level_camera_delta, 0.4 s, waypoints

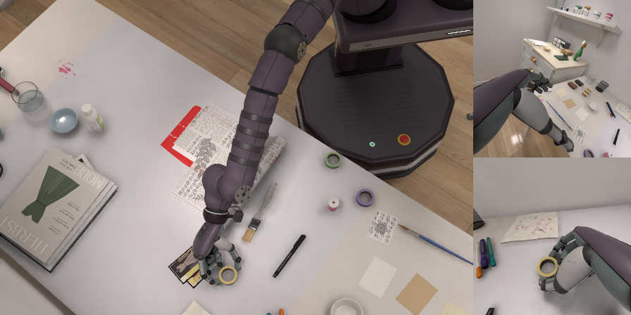R -129 1443 361, 38 75 -54, -82 0 -57, 28, tips 15 10 139, 15 70 141, 7 35 79, -9 32 69, -22 32 62. L 495 1188 599, -69 58 -43, -53 1 85, 114, tips 15 24 137, 21 -109 141, 4 -109 141, -13 -110 136, -28 -111 118. Camera 2209, -6 90 43, 100 7 0

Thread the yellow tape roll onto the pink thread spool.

R503481501500500500497t500501500i500498499m500500495r500501497l500500497 L500500500500500500500
